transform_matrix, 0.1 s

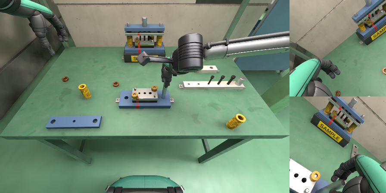R 478 -83 127, 3 0 -100, 100 -1 3, 14, tips 15 31 124, 24 60 126, 5 61 125, -10 43 56, -22 42 51. L 517 287 260, -1 1 -100, -100 0 1, 71, tips 15 -4 124, 24 -89 125, 6 -89 125, -10 -40 66, -21 -39 59. Base. Head 0 44. Camera 137 0 465, 62 0 -78, 0 -100 0
right matrix: 0.014 0.999 0.034 0.478 1.000 -0.014 -0.004 -0.083 -0.003 0.034 -0.999 0.127; gripper: 0.014; thumb: 0.015 0.031 0.124; index: 0.024 0.060 0.126; middle: 0.005 0.061 0.125; ring: -0.010 0.043 0.056; little: -0.022 0.042 0.051
left matrix: 0.002 -1.000 -0.012 0.517 -1.000 -0.002 0.005 0.287 -0.005 0.012 -1.000 0.260; gripper: 0.071; thumb: 0.015 -0.004 0.124; index: 0.024 -0.089 0.125; middle: 0.006 -0.089 0.125; ring: -0.010 -0.040 0.066; little: -0.021 -0.039 0.059
base: 0.000 0.000 0.000
head: 0.001 0.771

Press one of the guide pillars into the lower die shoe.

right matrix: 0.014 0.999 0.033 0.478 1.000 -0.014 -0.004 -0.085 -0.003 0.033 -0.999 0.162; gripper: 0.030; thumb: 0.015 0.024 0.124; index: 0.024 0.070 0.125; middle: 0.006 0.071 0.124; ring: -0.010 0.042 0.059; little: -0.022 0.041 0.054
left matrix: 0.001 -1.000 -0.012 0.517 -1.000 -0.002 0.005 0.287 -0.005 0.012 -1.000 0.260; gripper: 0.070; little: -0.022 -0.039 0.059
